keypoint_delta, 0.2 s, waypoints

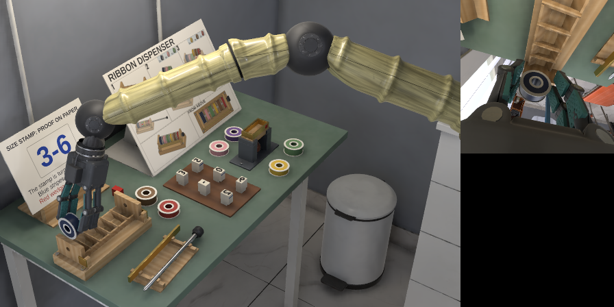R -339 1036 1205, -23 92 -32, 81 0 -58, 55. Camera 1153, 0 58 81, 100 0 0

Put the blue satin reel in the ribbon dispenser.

R506519500507499490492499503
